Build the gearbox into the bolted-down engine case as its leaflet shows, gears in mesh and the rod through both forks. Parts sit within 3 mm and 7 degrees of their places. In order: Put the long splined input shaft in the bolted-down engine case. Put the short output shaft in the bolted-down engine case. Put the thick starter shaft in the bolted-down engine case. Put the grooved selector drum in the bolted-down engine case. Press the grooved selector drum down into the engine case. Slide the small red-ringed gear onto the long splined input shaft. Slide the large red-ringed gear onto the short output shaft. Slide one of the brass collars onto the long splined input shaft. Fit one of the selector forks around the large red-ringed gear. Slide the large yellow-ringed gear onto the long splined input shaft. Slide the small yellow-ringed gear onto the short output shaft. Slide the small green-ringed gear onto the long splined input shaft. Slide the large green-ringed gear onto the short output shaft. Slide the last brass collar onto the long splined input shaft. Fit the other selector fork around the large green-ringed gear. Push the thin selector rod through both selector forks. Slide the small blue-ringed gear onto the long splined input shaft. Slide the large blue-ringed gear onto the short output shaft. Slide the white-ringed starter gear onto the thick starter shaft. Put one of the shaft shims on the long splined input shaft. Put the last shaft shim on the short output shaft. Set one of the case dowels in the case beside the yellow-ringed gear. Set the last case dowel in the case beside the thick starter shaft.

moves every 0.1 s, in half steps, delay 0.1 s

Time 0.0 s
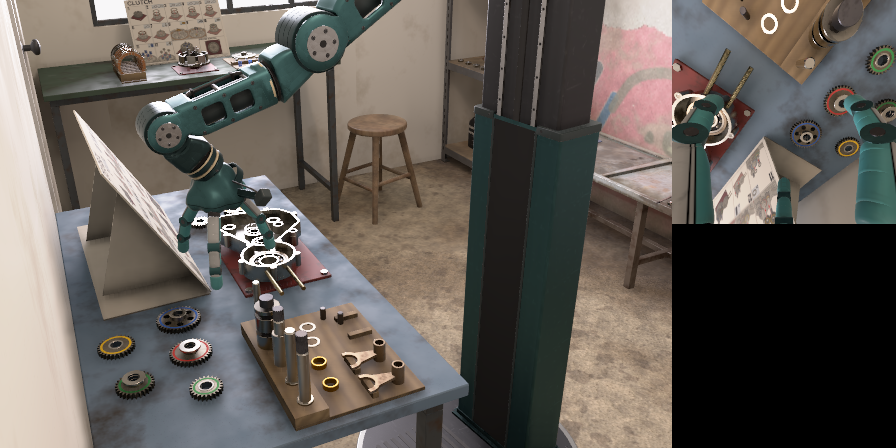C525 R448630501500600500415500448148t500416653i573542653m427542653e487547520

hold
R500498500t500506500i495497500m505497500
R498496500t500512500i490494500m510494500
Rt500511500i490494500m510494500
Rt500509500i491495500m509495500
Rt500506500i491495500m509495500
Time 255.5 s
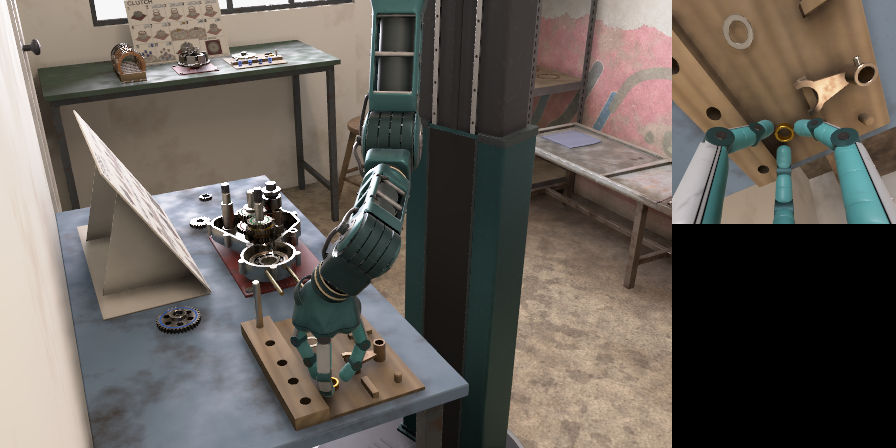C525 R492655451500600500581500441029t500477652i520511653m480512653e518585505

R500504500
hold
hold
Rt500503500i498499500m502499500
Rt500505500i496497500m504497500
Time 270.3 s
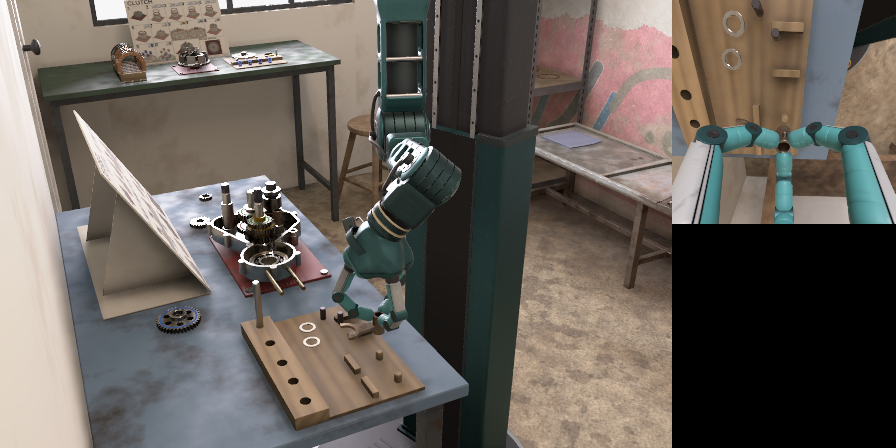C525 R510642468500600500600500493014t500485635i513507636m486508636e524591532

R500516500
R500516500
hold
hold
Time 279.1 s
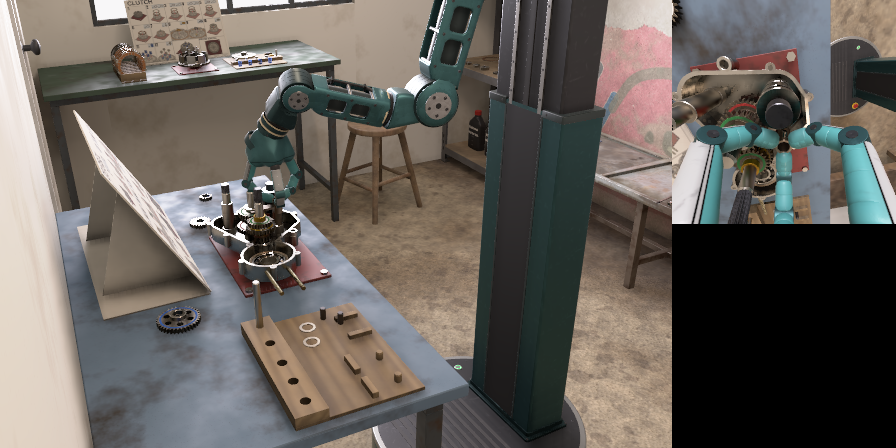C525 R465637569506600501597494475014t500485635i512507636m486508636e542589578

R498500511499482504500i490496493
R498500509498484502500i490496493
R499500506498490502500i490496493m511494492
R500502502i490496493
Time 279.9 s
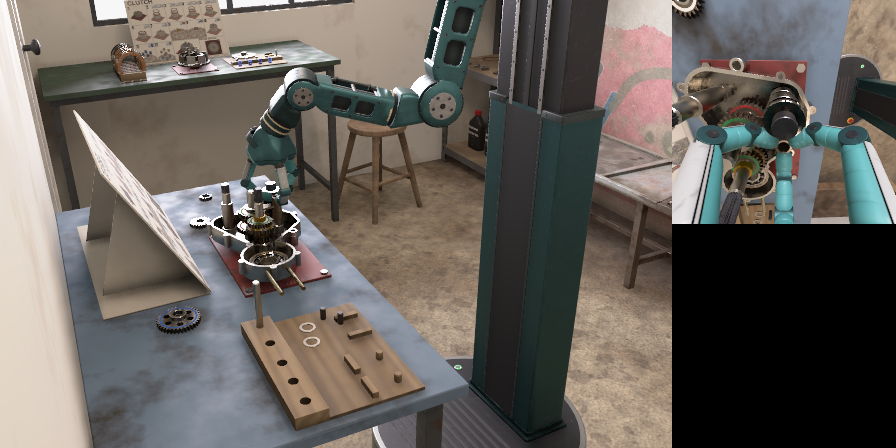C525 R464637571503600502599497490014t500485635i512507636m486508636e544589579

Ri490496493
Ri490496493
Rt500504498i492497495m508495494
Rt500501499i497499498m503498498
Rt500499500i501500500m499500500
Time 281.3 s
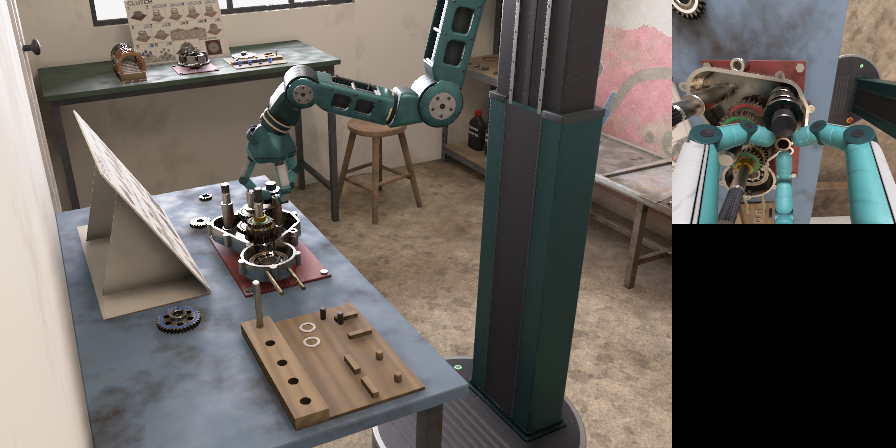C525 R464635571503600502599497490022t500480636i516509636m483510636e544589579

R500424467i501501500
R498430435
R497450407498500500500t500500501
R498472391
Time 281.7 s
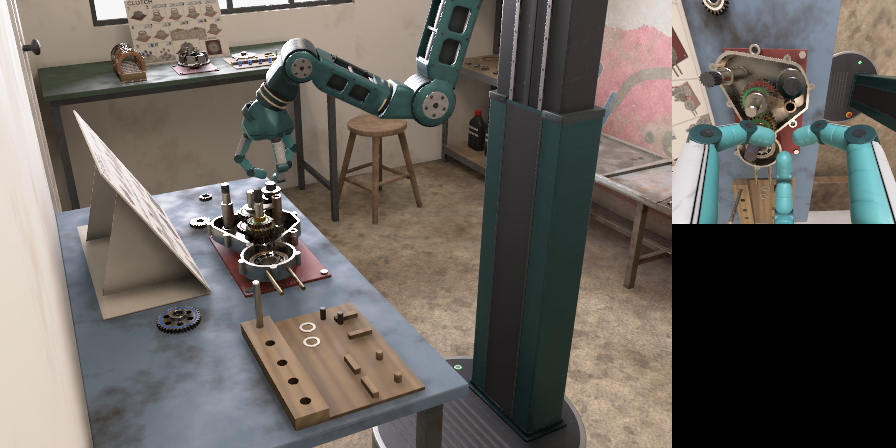C525 R464621562502600502599498490023t500480636i517510636m483510636e540588577

R498488384
R498496382
R498500384498498502500
R498500384
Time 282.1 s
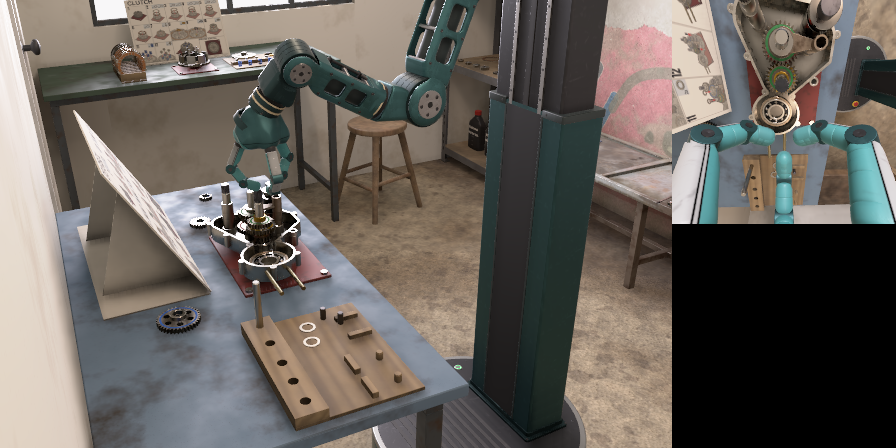C525 R464619538502600501600498490023t500480637i517510636m483510636e534585568

R498500384
R498498384
R498500384
R498500382
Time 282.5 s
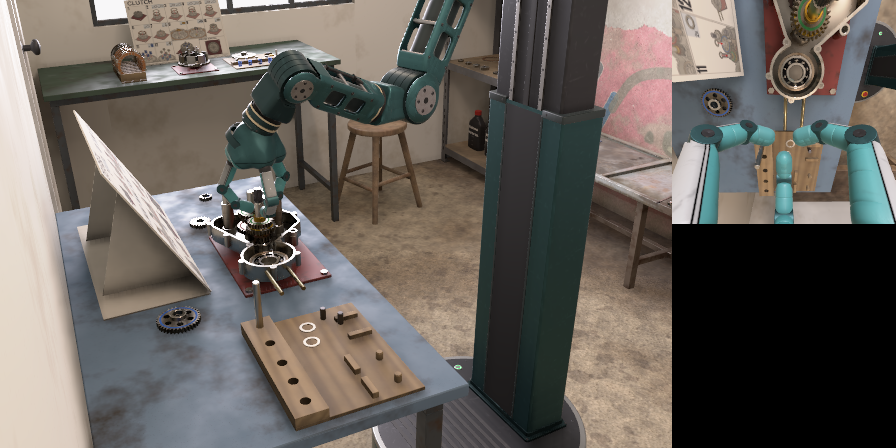C525 R463619514501600501600499491023t500480637i517510636m483510636e528580556

R497500387498498502500
R497502399496498503500
R498508415
R499514443
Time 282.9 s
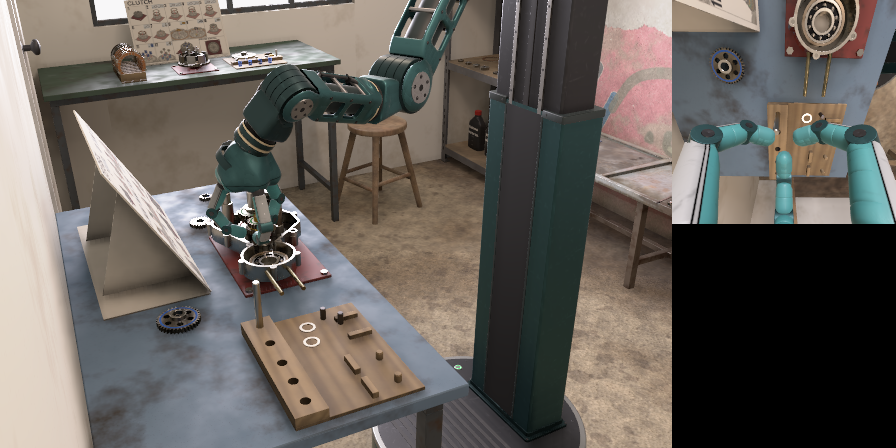C525 R463619492501600500600500492023t500480637i517510636m483510636e523571541

R500518469
R500514490
hold
hold
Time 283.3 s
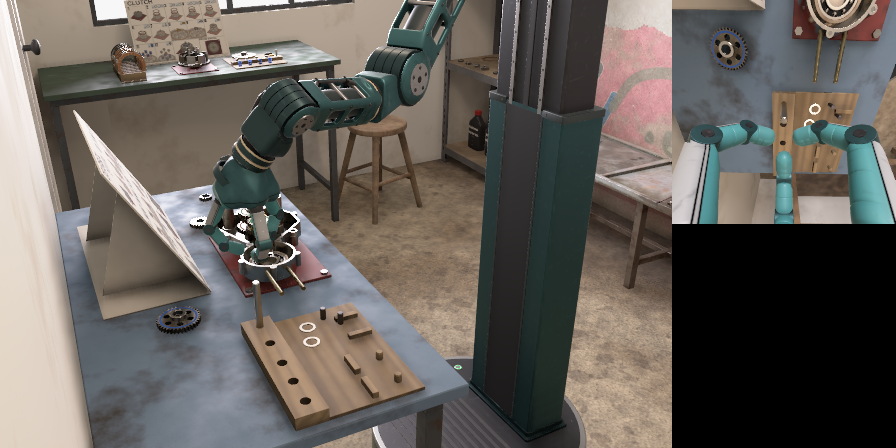C525 R463622486500600500600500492023t500480637i517510636m483510636e522566535

hold
hold
R500510500e500510500
R500524500e500526500
R500536500e500538500
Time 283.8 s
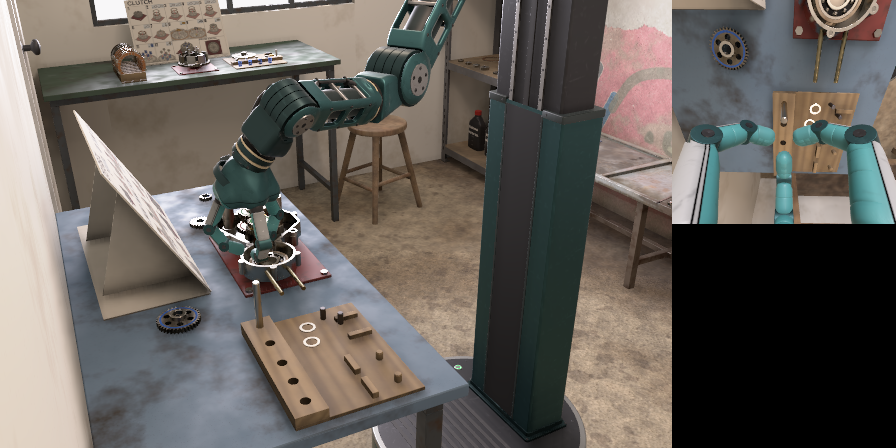C525 R463623486500600499600500492023t500480637i517510636m483510636e522567536

R500532500e500534500
R500520500e500520500
R500506500
hold
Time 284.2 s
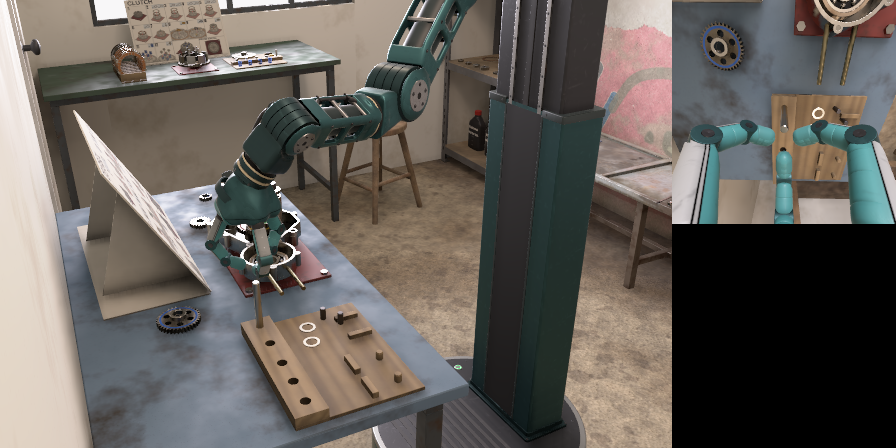C525 R463629486500600500600500492023t500480637i517510636m483510636e522573536

hold
hold
R500514498
R500528498
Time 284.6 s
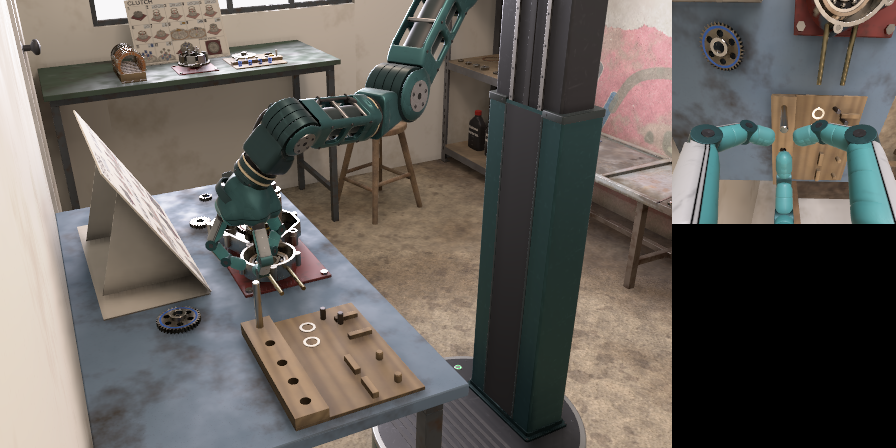C525 R463629486500600500600500492023t500480637i517510636m483510636e522573536

R502536498
R502536500
R500532500
R500522500
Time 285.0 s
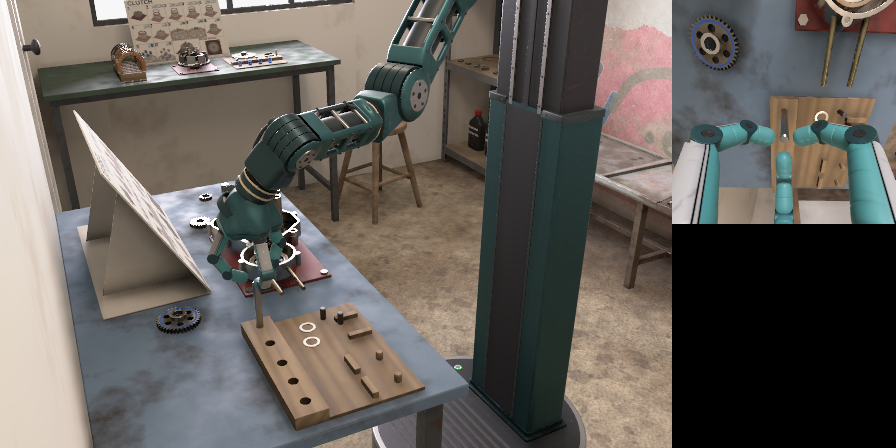C525 R463636485500600500600500492023t500480637i517510636m483510636e522573535

R500510500500500502500
R500504500
hold
hold
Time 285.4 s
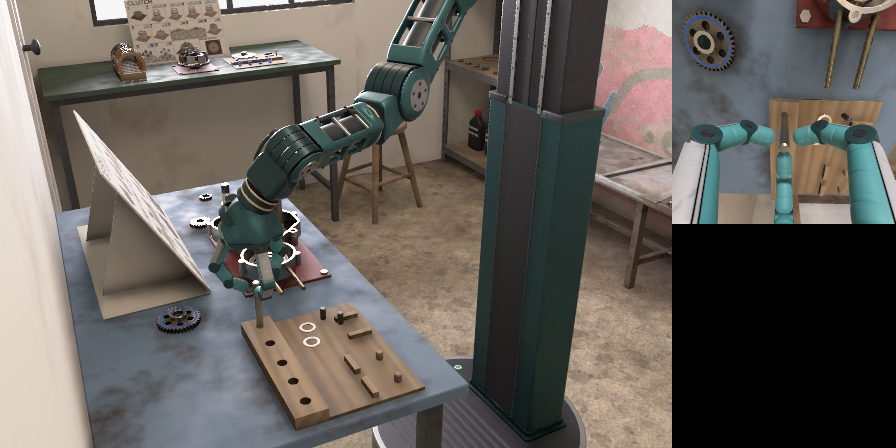C525 R463639485500600500600500492023t500480637i517510636m483510636e522573535

Rt500503500i498499500m502499500
Rt500505500i496498500m504498500
Rt500505500
Rt500504500i496498500m504498500
Rt500504500i496498500m504498500
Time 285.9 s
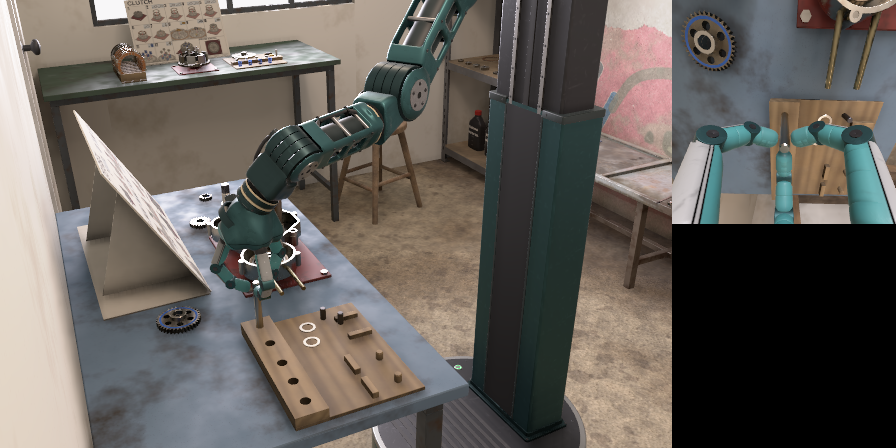C525 R463639485500600500600500492016t500484637i514508636m486508636e522573535

Rt500504500i496498500m504498500
Rt500504500i496497500m504498500
Rt500500499i498499499m501499499
Rt500502497i495497496m504497496
Rt500505495i492496493m508496493
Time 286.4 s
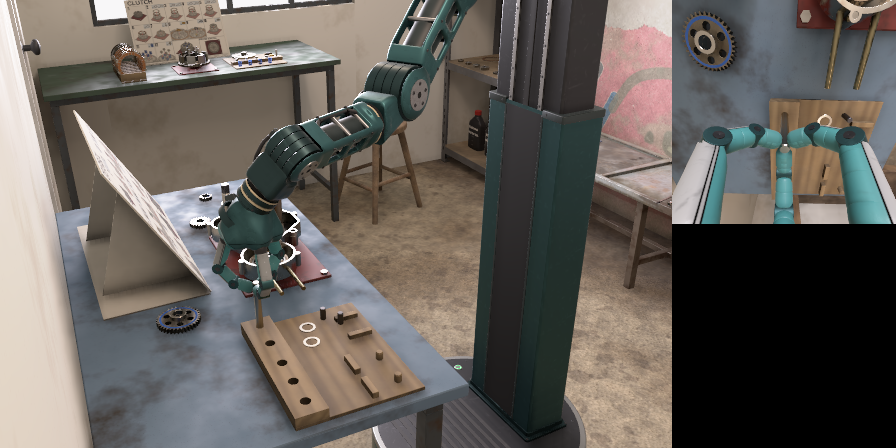C525 R463639485499600500600501492009t500488637i511507637m489506637e522573535

R500498500t500506496
R500482500
R501462504
R501438514
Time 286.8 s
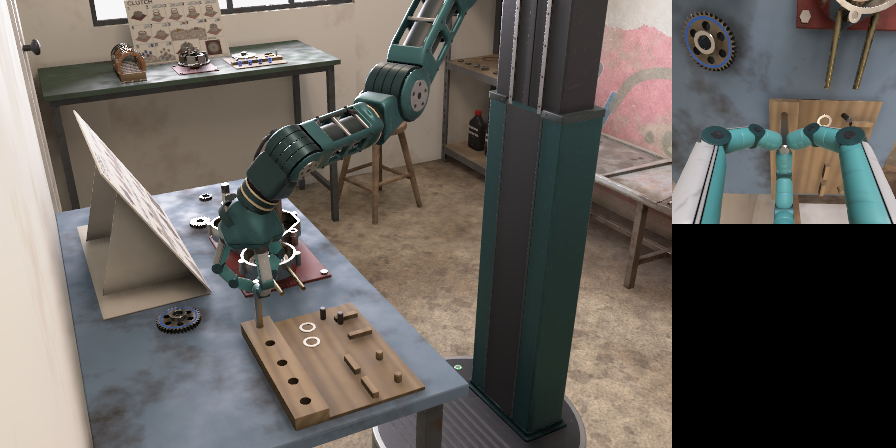C525 R463638485500600500600500492007t500489635i510506636m489506635e522573535

R500424533
R500428563502502498500
R501442589
R502460607
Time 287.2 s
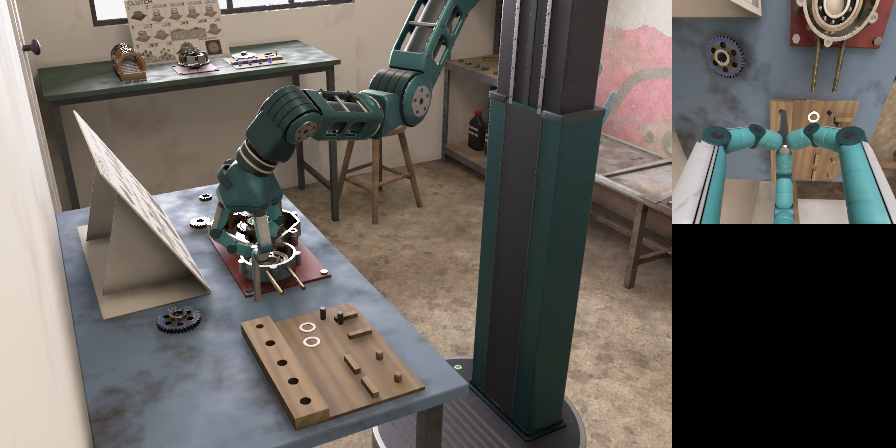C525 R463626490499600500600501492007t500489635i510506636m489506635e523577540

R501470614500502500500
R502478616
R502482616502502500500
R501484614502502498500
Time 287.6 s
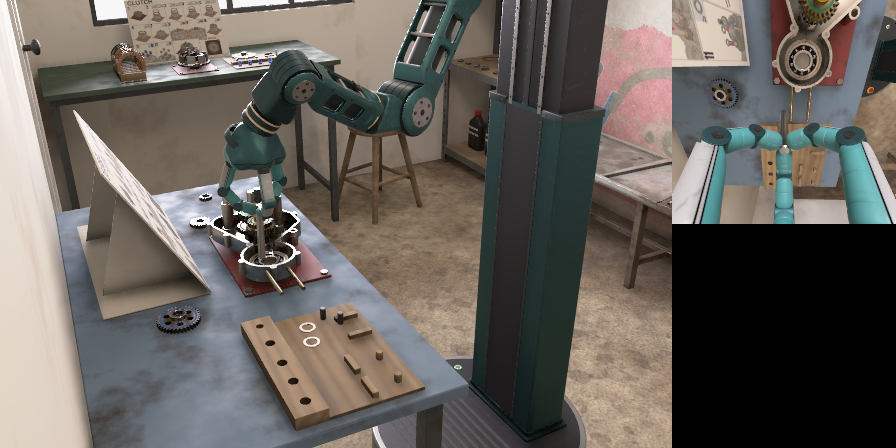C525 R463617511499600499600501490007t500489635i510506636m489506635e527586553

R501484614502502498500
R500482616502502500500
R500482616502502500500
R501482614
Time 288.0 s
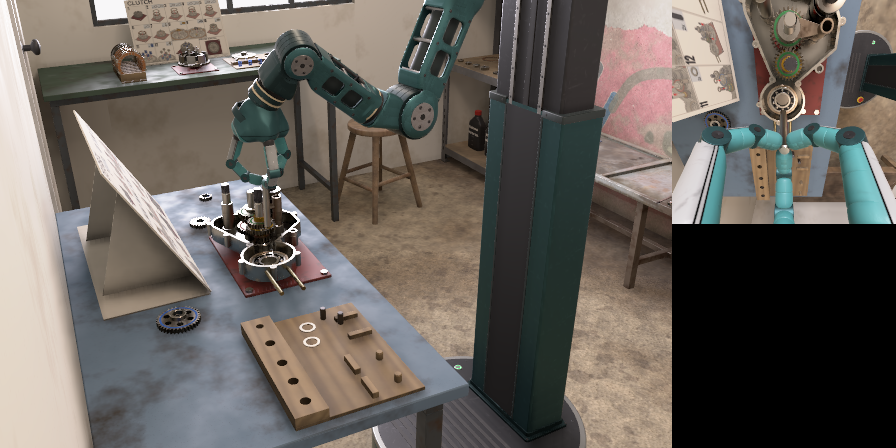C525 R463613538500600500599500489007t500489635i510506636m489506635e530590564

R503482611502502500500
R501486602
R500492587500502500500
R500502565
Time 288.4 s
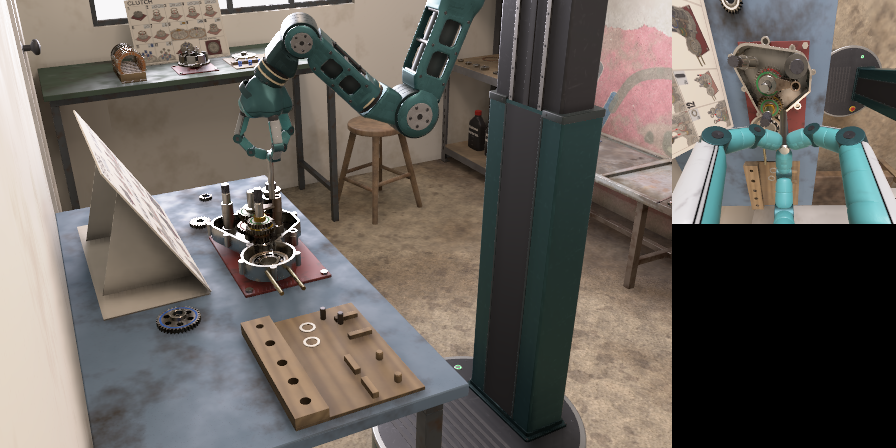C525 R464610561500600500599500488007t500489635i510506636m489506635e531592573

R500510543
R500510520502502500500
R501508506
hold
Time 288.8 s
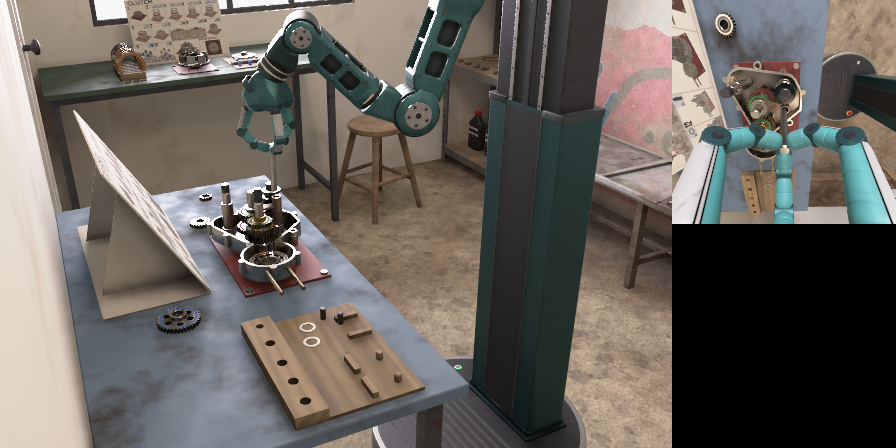C525 R464611571500600500599500487007t500489635i510506636m489506635e533593577

hold
R500500500
hold
hold
R500506500498500498500
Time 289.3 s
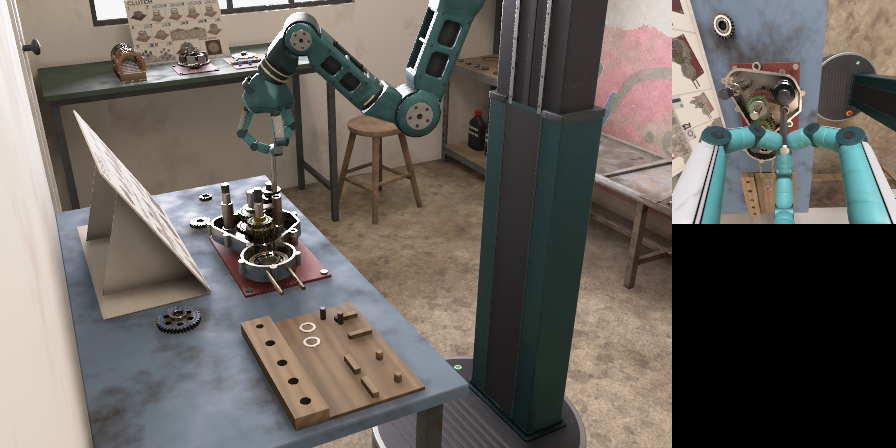C525 R464612571500600500599500486007t500489635i510506636m489506635e533593577

R500514500497500496500
R500518502
R500522502
R500530502
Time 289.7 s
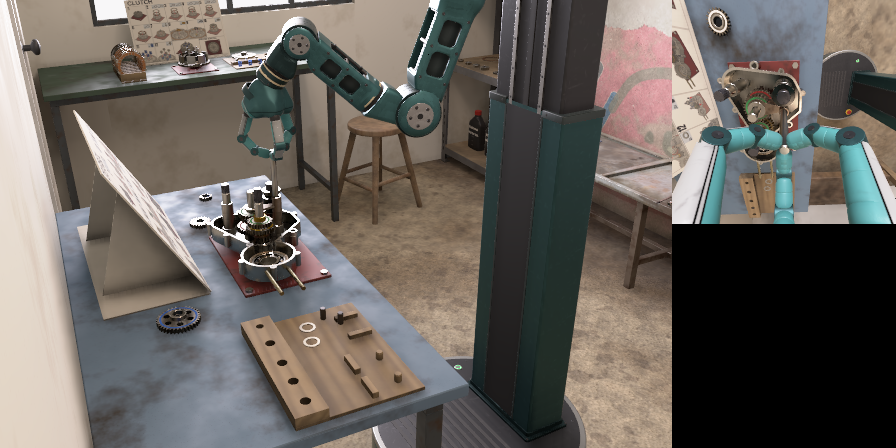C525 R464615571502600499599498486007t500489635i510506636m489506635e534594578

R500536502
R500532502
R500526500
R498526500
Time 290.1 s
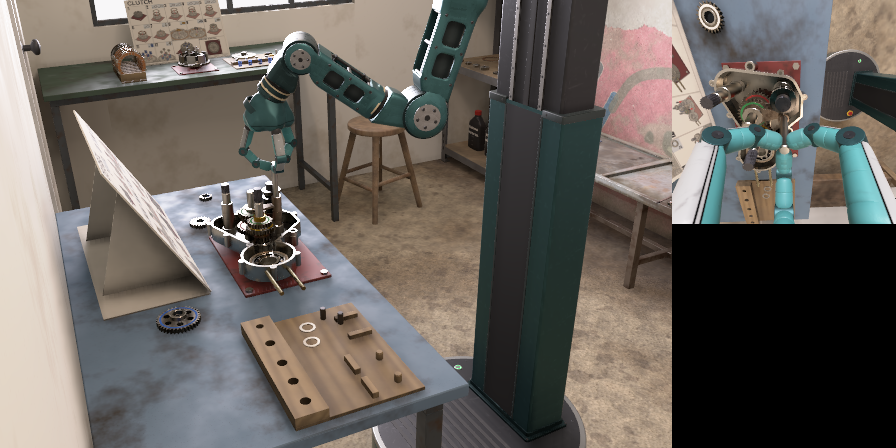C525 R464621571502600499599498486007t500489635i510506636m489506635e537595578

R500532500
R500534500
R502532500
R502526500
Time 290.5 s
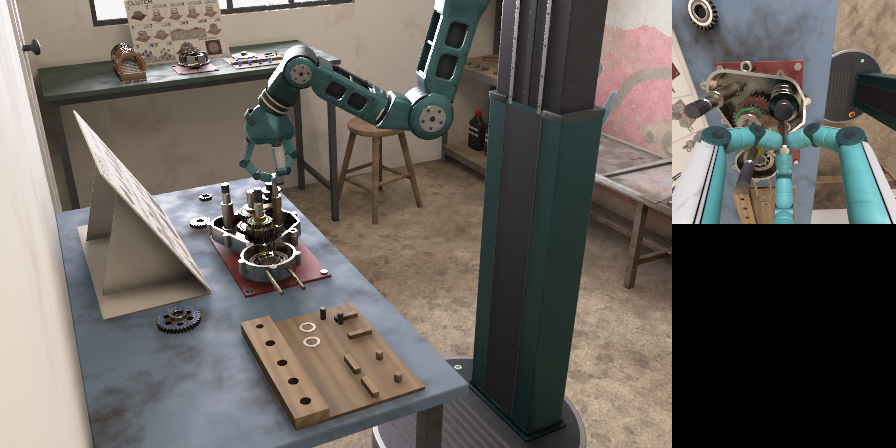C525 R464628571502600499599498486007t500489635i510506636m489506635e540595579

R502524500
R500520500
R500520500
hold
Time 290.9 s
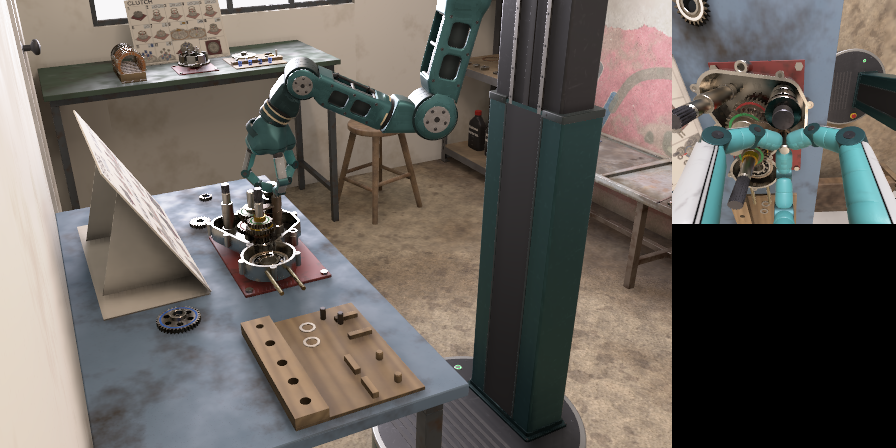C525 R464633571502600499599498486007t500489635i510506636m489506635e542596579

R500504500
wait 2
Rt500502499i496498497m504498498
Rt500499500i499500500m501500500
Ri501500500m499500500
Rt500498500i501501500m498501500
Rt500498500i502501500
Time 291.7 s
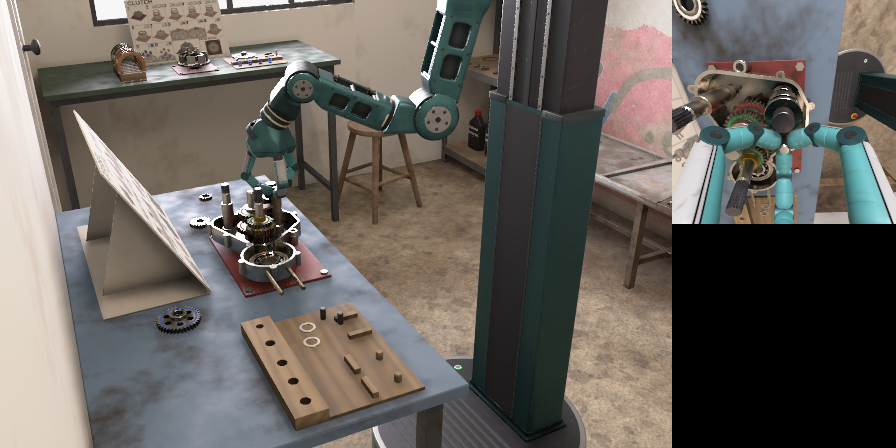C525 R464634571502600499599498486010t500487636i512507636m488507636e543596579

Rt500497500i502501500m498501500
Rt500492500i507504500m493504500
Rt500487501i511507500m488507500
hold
hold
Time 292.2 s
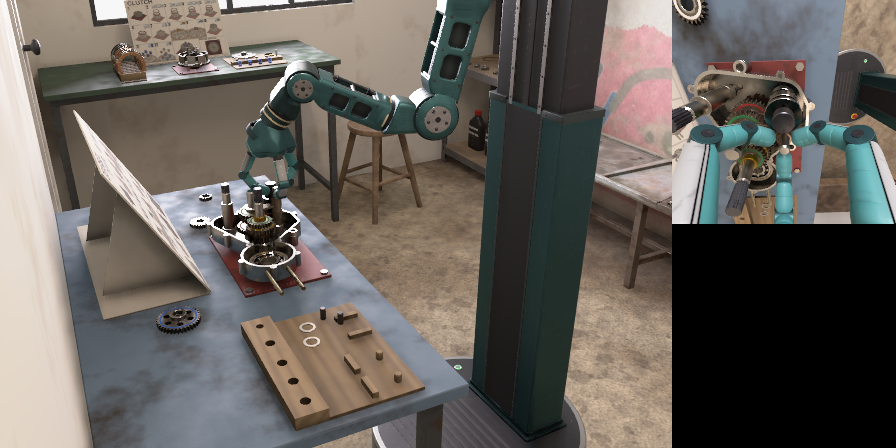C525 R464634571502600499599498486026t500478636i518510636m482511636e543596579

Rm498501501
hold
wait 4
R498492500
R498478502
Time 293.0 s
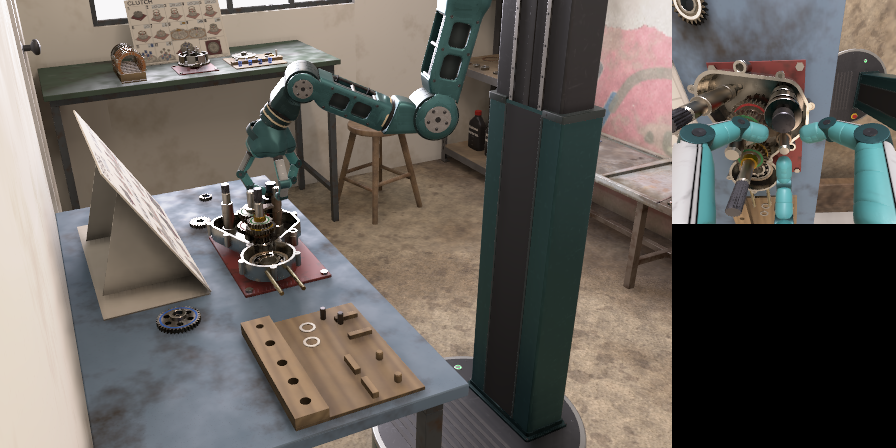C525 R464634571502600499599498486039t500472637i524514636m476514637e543596579

R494464520500504500500
R487458547500510500500
R480466575500516500500
R475480592500520500500
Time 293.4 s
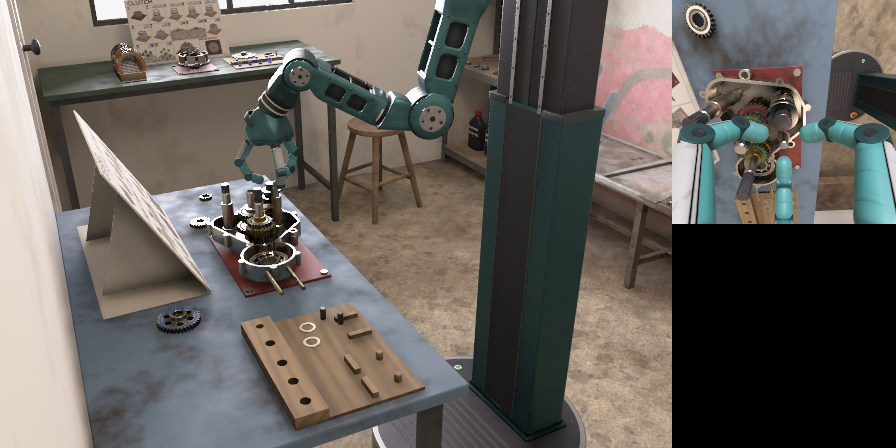C525 R462628576501600499599498483039t500472637i524514636m476514637e540595580

R472492601502522500500
R471496603502524500500
R471498603502524500500
R471500605502524502500
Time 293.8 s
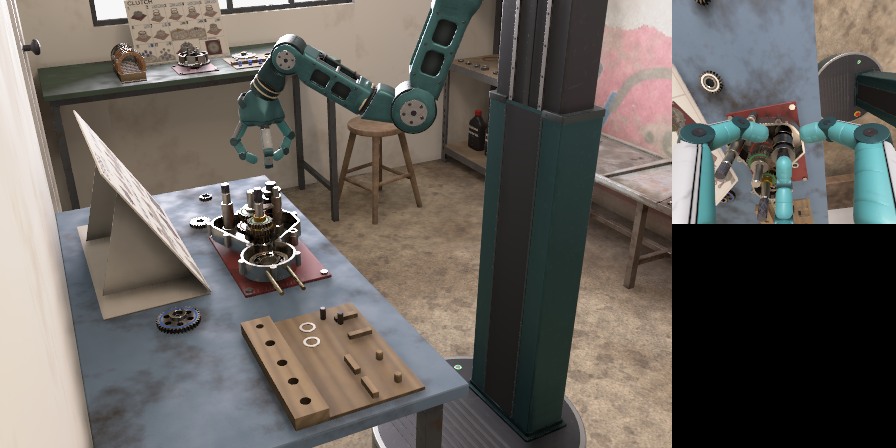C525 R457625596502600499595498468039t500472637i524514636m476514637e533593585

R471504605502522502500
R471510603502522502500
R470520599502522502500
R472530597500522502500
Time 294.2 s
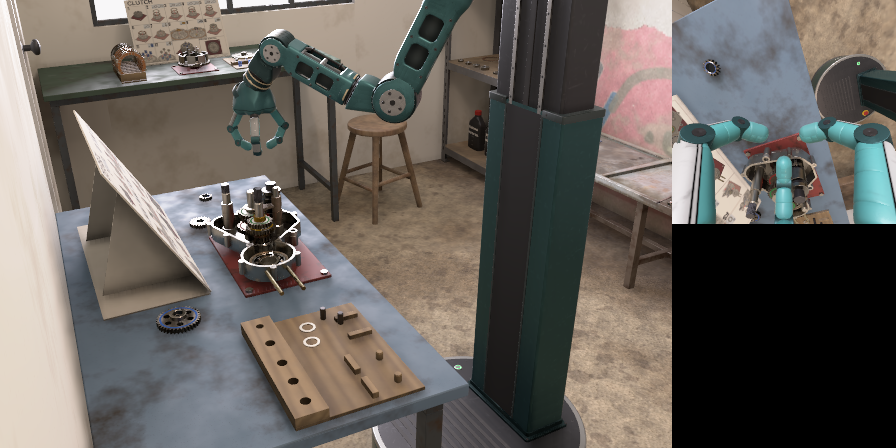C525 R451626617501600499588499453039t500472637i524514636m476514637e525590592

R476546590500520502500
R478564577502518502500
R484574556502514502500
R490574534502508502500
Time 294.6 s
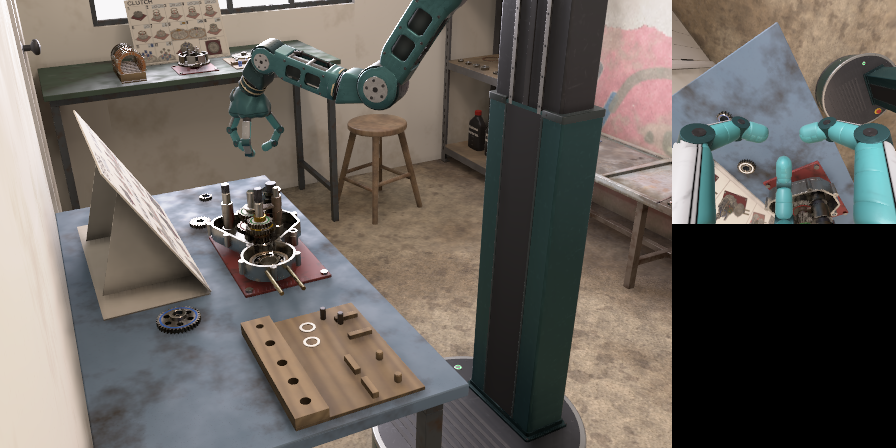C525 R445635636501600499581499441039t500472637i524514636m476514637e519585600

R495562515502504502500
R499546504
R498526500
hold
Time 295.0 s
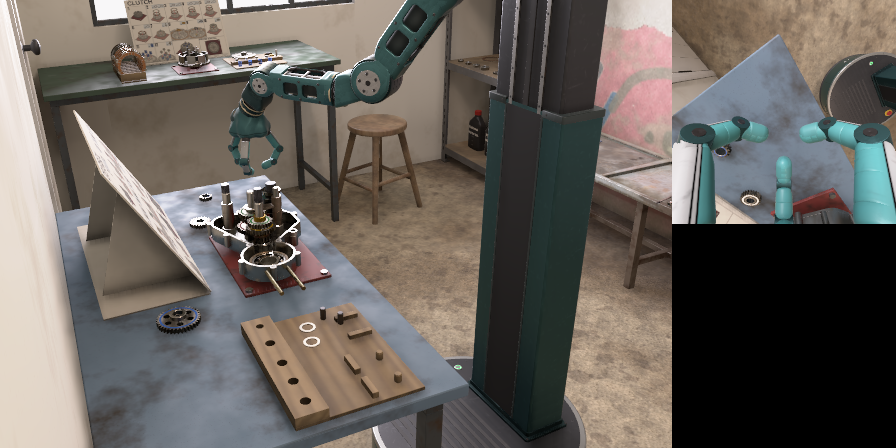C525 R444648641501600499578499437039t500472637i524514636m476514637e517583602

hold
hold
hold
B504500499
B516500498
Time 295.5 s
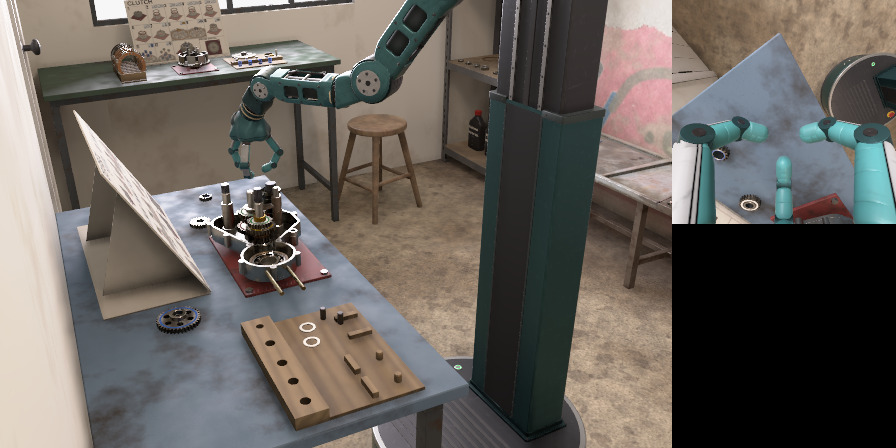C525 R444649641500600500578500437039t500472637i524514636m476514637e517583602

B532500496
B546500494
R491506496 B554500493
B555500493
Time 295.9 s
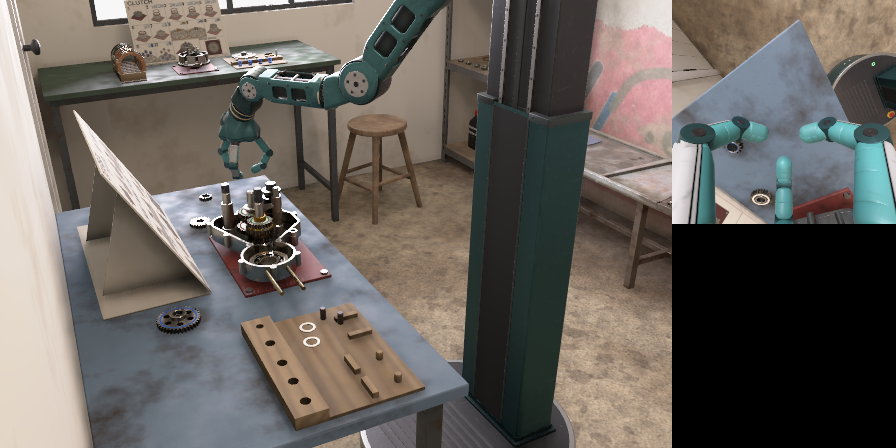C525 R435649638499600499577500437039t500472637i524514636m476514637e507583598

B548500493
B536500494
B519500497
hold
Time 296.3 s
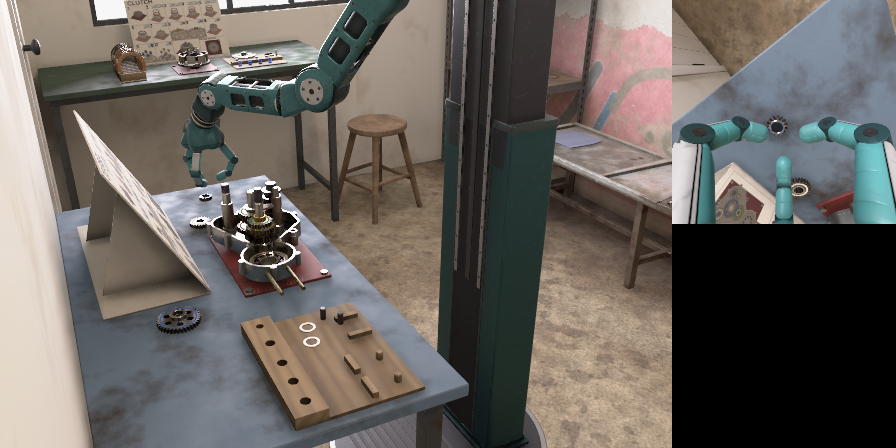C525 R416650631501600500576500435039t500472637i524514636m476514637e489583591

hold
hold
hold
hold
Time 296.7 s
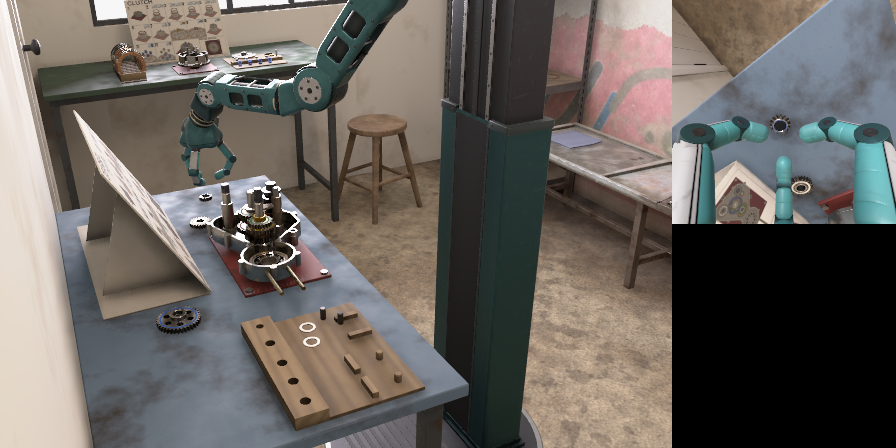C525 R417649631500600500576500435039t500472637i524514636m476514637e488583590

hold
hold
hold
hold
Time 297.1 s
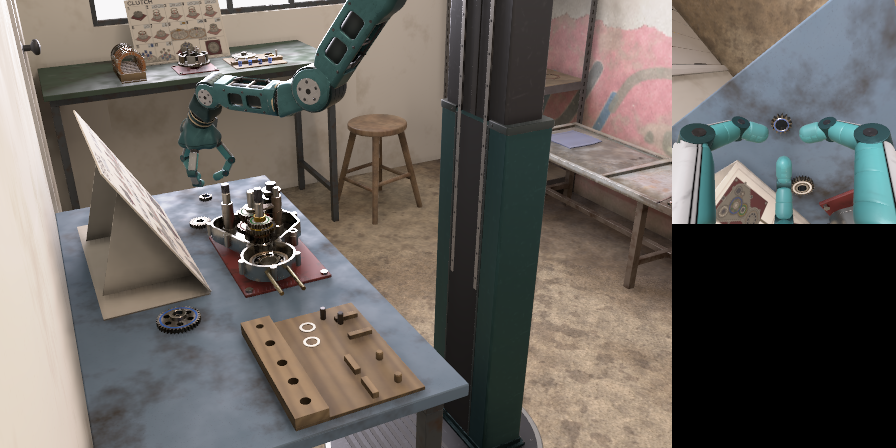C525 R416650631500600500576500435039t500472637i524514636m476514637e488583590

hold
R498492498
R498482498
R498482498
